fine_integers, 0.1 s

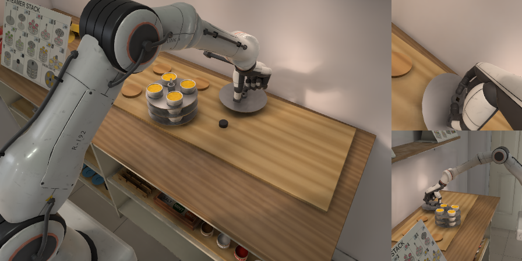R 837 -49 891, 1 -1 -100, 100 1 1, 13, tips 24 40 155, 25 87 156, 9 62 95, -14 58 85, -30 58 76. Base. Camera 55 -348 1514, 60 39 -70, 55 -83 1
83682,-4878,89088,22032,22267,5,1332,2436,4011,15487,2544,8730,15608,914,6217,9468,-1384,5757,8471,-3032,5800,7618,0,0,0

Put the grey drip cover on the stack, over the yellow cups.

83693,-4811,93284,22037,22274,-8,0,2536,5111,15087,2744,7630,15208,914,6217,9068,-1383,5857,8071,-3032,5900,7318,2,7,-2
